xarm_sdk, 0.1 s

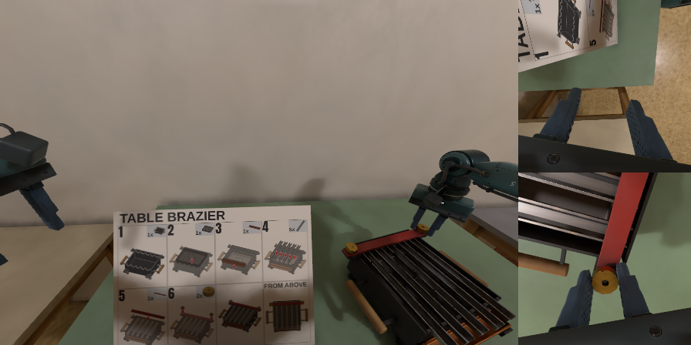R 461 -501 128, 0 1 -100, 76 65 0, 27. L 305 312 315, 0 0 -100, -96 28 0, 50. Base. Camera 120 -4 510, 88 -5 -48, -5 -100 0
right.set_servo_cartesian([461.1, -501.0, 127.9, 179.9, -0.5, 130.3])
right.set_gripper_position(208)
left.set_servo_cartesian([305.3, 312.4, 315.3, 179.9, 0.1, -106.3])
left.set_gripper_position(389)
base.move(0.0, 0.0, 0.0)

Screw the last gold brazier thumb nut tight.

right.set_servo_cartesian([464.8, -503.2, 128.9, 179.4, -0.2, 103.7])
right.set_gripper_position(134)
left.set_servo_cartesian([305.7, 312.2, 314.6, 179.8, 0.1, -106.3])
base.move(0.0, -0.1, 0.0)
